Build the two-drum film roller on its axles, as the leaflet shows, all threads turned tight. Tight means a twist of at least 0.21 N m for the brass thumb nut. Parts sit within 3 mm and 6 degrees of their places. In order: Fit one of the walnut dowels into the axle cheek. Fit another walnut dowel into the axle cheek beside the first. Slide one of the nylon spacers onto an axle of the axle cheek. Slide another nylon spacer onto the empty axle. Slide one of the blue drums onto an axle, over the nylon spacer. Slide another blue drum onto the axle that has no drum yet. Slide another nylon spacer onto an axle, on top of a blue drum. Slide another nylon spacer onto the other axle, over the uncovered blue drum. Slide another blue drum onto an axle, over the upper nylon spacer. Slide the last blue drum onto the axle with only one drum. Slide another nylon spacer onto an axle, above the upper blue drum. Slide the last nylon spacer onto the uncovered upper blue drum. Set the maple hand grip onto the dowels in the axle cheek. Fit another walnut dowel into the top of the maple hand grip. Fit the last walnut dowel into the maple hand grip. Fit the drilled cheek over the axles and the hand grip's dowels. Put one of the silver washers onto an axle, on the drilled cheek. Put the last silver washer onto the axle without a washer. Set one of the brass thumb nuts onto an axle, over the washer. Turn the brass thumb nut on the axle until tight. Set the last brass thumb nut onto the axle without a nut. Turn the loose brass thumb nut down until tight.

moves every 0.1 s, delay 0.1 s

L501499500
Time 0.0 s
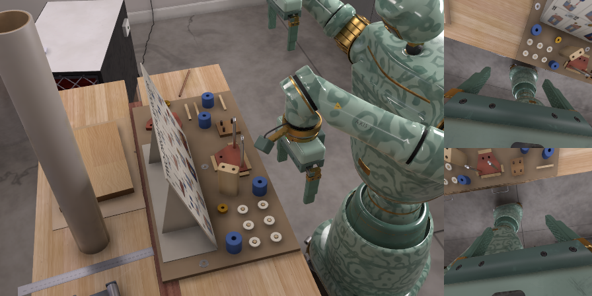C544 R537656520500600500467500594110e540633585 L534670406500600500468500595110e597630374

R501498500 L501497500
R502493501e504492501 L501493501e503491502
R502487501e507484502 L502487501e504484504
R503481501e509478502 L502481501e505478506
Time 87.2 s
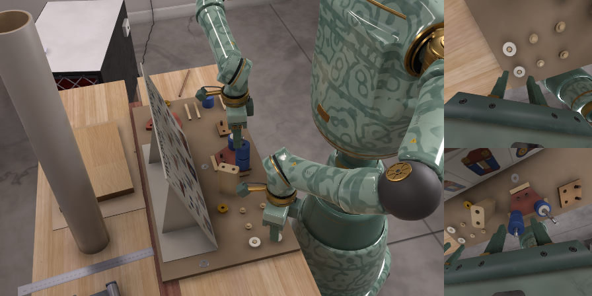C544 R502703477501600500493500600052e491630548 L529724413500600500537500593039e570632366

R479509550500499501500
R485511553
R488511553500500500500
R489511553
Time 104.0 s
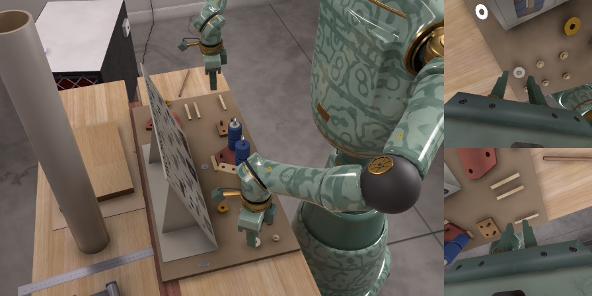C544 R489710542500600500492500600020e514626604 L515726410500600500537500593039e564634371

L501514501
L501513501
L500509501
L500505501
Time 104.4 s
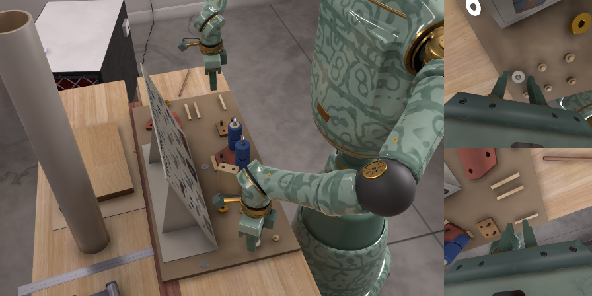C544 R489710542500600500492500600020e514626604 L516731411500600500537500593039e563637372

hold
hold
L501499500500500500461
hold
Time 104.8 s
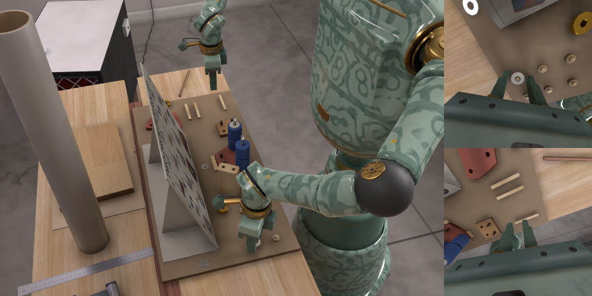C544 R489710542500600500492500600020e514626604 L515732411500600500537500593034e563638372

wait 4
L500499500
L500494500
L500487501
L500480506
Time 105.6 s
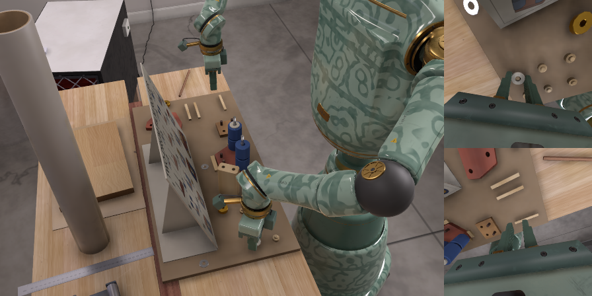C544 R489710542500600500492500600020e514626604 L515730411500600500537500593027e564636372

L499476514
L497474526
L495473537
L495473544
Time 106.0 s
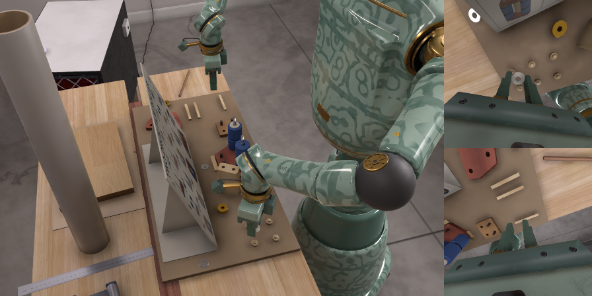C544 R489710542500600500492500600020e514626604 L515721417499600500537500593027e561632372

L495474546
L494475547
L494475547
L495475547
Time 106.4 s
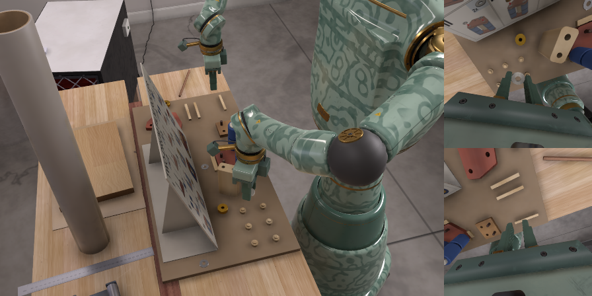C544 R489710542500600500492500600020e514626604 L512709438500600500537500593027e548625384

L495476548
L495478549
L494480549
L495484547
